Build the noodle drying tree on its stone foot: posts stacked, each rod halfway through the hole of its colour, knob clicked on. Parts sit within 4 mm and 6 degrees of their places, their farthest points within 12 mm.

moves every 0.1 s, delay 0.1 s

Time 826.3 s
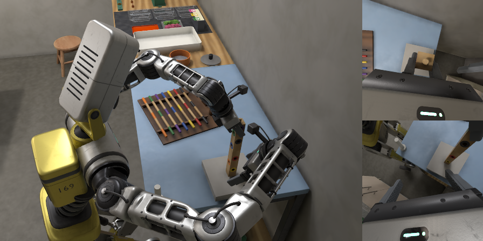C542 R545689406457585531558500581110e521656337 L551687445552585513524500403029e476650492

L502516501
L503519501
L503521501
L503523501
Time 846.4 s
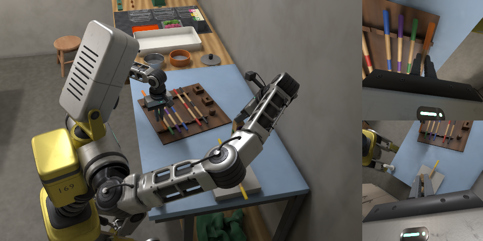C542 R547673446457584532559499581008e527646374 L477734512500600500409500458010e414681547

L512490496501508498500
L516487492501512497500
L519485486501516497500
L520486480501518497500
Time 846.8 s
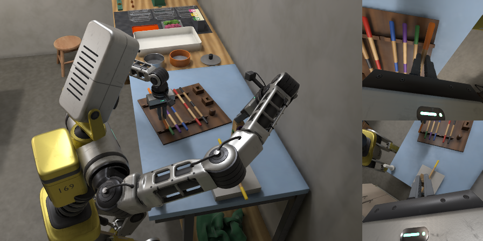C542 R547673446457584532559499581008e527646374 L481730510503600501405503468010e418680547

L518488475501519496500
L515490472500519496500
L513493469500519496500
L511495467500519496500
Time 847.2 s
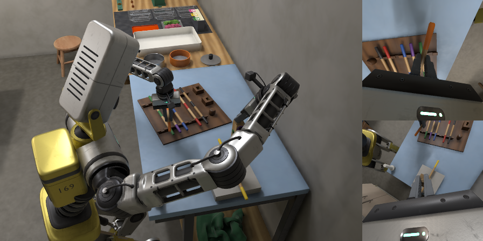C542 R547673446457584532559499581008e527646374 L489725500508600500400508495010e428679545

L509497466499518496500e521498493
L508498466499518496500e520498493
L506499466499519496500e521499491
L505500466498519496500e520501491
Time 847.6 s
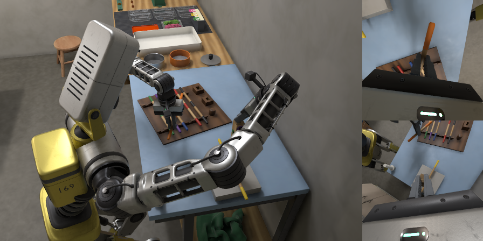C542 R547673446457584532559499581008e527646374 L493723486514599497403514522010e438678542

L505500465498519496500
L503501465498519496500
L502501464497518497500
L502502465497518497500
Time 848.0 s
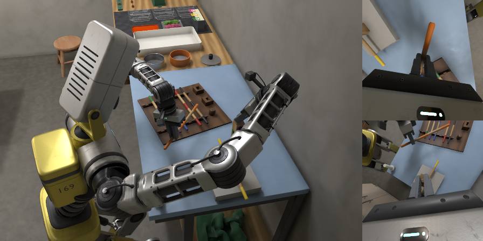C542 R547673446457584532559499581008e527646374 L494723471518598490415521548010e446679537

L501502465497519497500
L499503465497519497500
L498503465497518497500
L498503465497518497500
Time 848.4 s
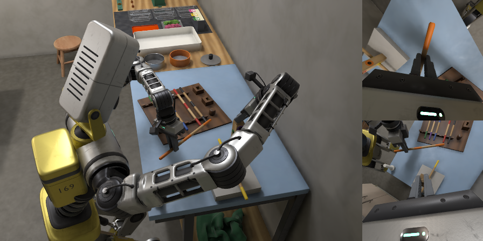C542 R547673446457584532559499581008e527646374 L495724456519596481432526568010e455681532

L496503465496519498500
L494504466496519498500
L492504467496518498500
L490504469497518498500
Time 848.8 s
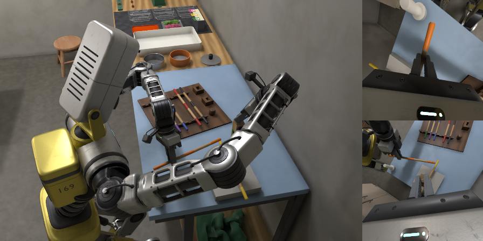C542 R547673446457584532559499581008e527646374 L493725441515595472454532583010e462684525

L491503475497516499500
L493502482497512499500e506503492
L498501491498507500500e503501496
L502501497499504500500e501500499
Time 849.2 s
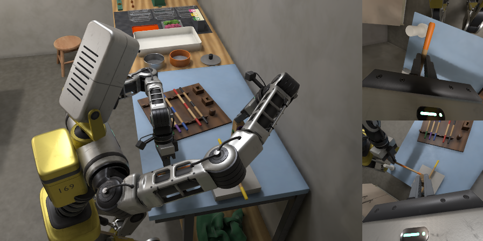C542 R547673446457584532559499581008e527646374 L489726430510593465474537589010e467686519

L504501500
L504500501
hold
hold
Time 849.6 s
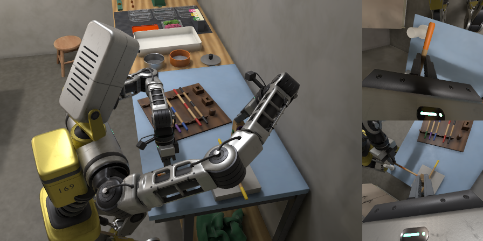C542 R547673446457584532559499581008e527646374 L490727429509593464478537590010e467686519

hold
L502500501
L502500500
L503499500
L505499500
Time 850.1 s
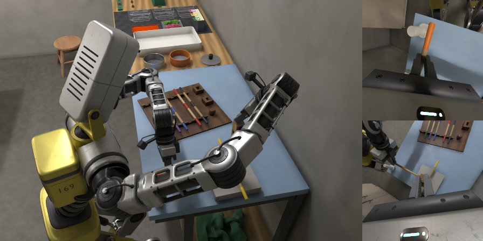C542 R547673446457584532559499581008e527646374 L490726430509593464478537590010e467686519

L506500501
L506500501
L506500502
L507500502
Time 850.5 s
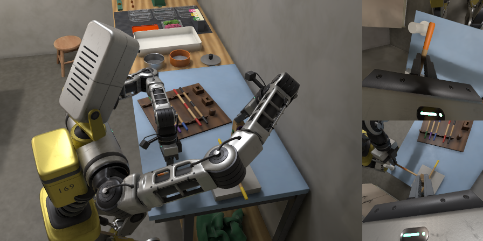C542 R547673446457584532559499581008e527646374 L492726430509593464478537590010e467686518

L506501501
L505501501
hold
hold
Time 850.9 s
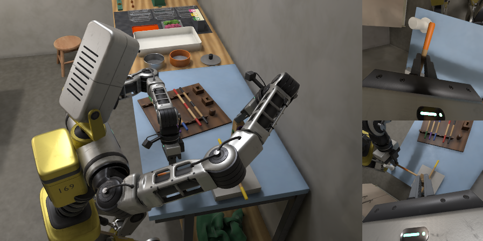C542 R547673446457584532559499581008e527646374 L494726430509593464478537590010e467686518

L501500500
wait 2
L503500501
L507501502
L515501503500500499500
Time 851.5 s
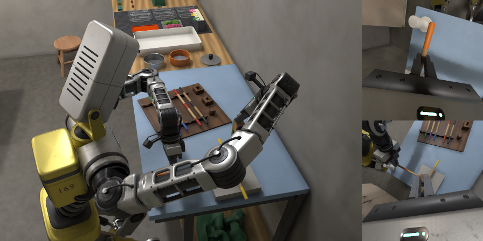C542 R547673446457584532559499581008e527646374 L495726431509593464478537590010e467686518

L522501505
L529501507
L533501508
L536500508
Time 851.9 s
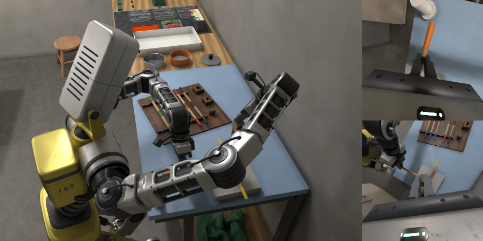C542 R547673446457584532559499581008e527646374 L505727433509593464478537590010e468686517

L537500509
L537500509
L536500508
L533500507
